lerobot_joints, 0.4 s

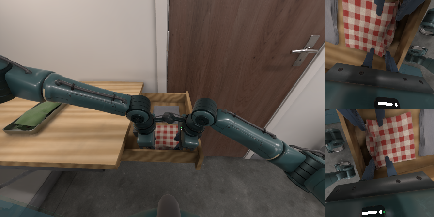R joints 54 29 -59 114 59 -92 -21, 428 -43 764, 20 28 -94, 98 1 21, 30. L joints 105 26 -116 113 83 -60 -3, 428 54 763, 20 -11 -97, -98 0 -20, 31. Torso joints 240. Base. Head 2 38. Camera 116 3 1180, 79 3 -61, 4 -100 0
{"right_j1.pos": 54.0, "right_j2.pos": 28.8, "right_j3.pos": -59.4, "right_j4.pos": 114.2, "right_j5.pos": 58.6, "right_j6.pos": -92.4, "right_j7.pos": -21.2, "right_grip.pos": 28, "left_j1.pos": 104.7, "left_j2.pos": 26.3, "left_j3.pos": -115.8, "left_j4.pos": 112.6, "left_j5.pos": 83.1, "left_j6.pos": -59.8, "left_j7.pos": -3.0, "left_grip.pos": 28, "t1.pos": 239.8, "forward.pos": 0.0, "left.pos": 0.0, "turn_left.pos": 0.0, "pan.pos": 2.1, "tilt.pos": 37.9}

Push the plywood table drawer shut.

{"right_j1.pos": 55.3, "right_j2.pos": 28.6, "right_j3.pos": -58.4, "right_j4.pos": 115.3, "right_j5.pos": 60.1, "right_j6.pos": -94.3, "right_j7.pos": -20.2, "right_grip.pos": 31, "left_j1.pos": 106.1, "left_j2.pos": 26.8, "left_j3.pos": -114.6, "left_j4.pos": 113.4, "left_j5.pos": 84.9, "left_j6.pos": -61.2, "left_j7.pos": -3.5, "left_grip.pos": 31, "t1.pos": 239.7, "forward.pos": 0.0, "left.pos": 0.0, "turn_left.pos": 0.0, "pan.pos": 2.1, "tilt.pos": 37.9}
